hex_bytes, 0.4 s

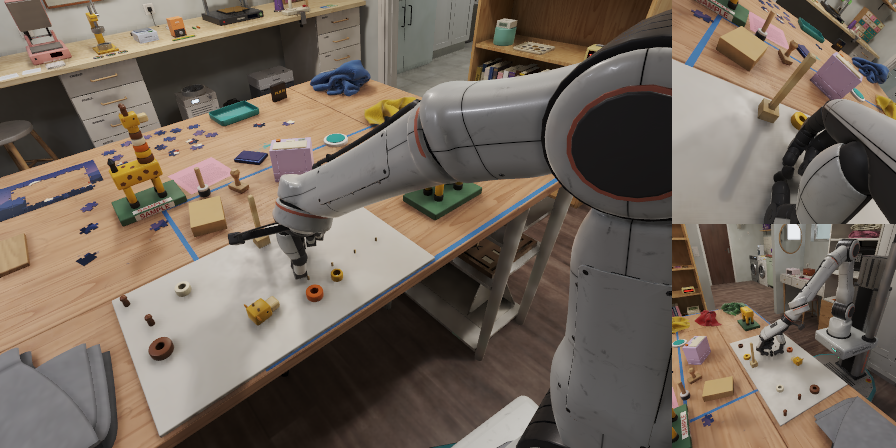R -126 576 597, -2 100 5, -25 -5 97, 10, tips 25 44 154, 25 90 156, 9 62 105, -14 57 94, -30 56 85. Base. Camera 586, -4 63 78, 100 7 0

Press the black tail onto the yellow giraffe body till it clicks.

800800800800800800FB980184680080B7AA805800800800800800800800800800800800800
